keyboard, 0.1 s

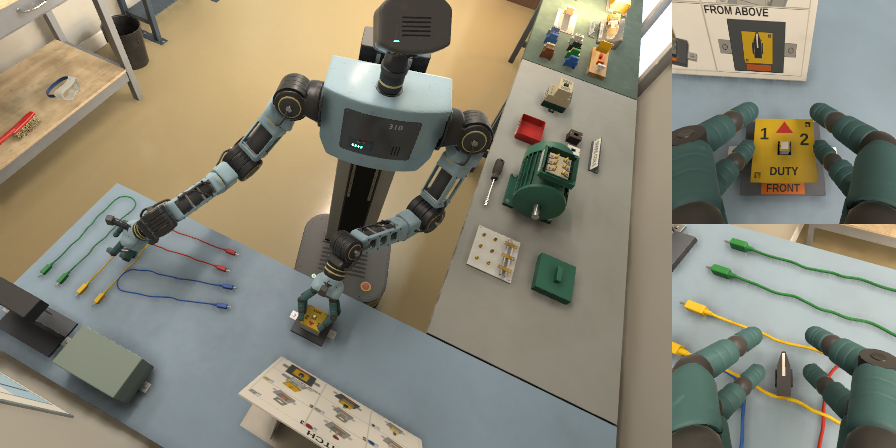R -522 1053 540, -71 71 4, 6 0 100, 34, tips 19 -25 131, 19 25 131, -19 25 131, -19 -25 131. L 43 1035 333, -33 66 -67, -90 -2 43, 41, tips 19 28 131, 19 -29 131, -19 -32 131, -19 33 132. Base. Camera 1119, 9 85 52, 99 -10 0

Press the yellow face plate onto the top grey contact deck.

L> z2 thumb 0 2 0 index 0 -2 0 middle 0 -1 1
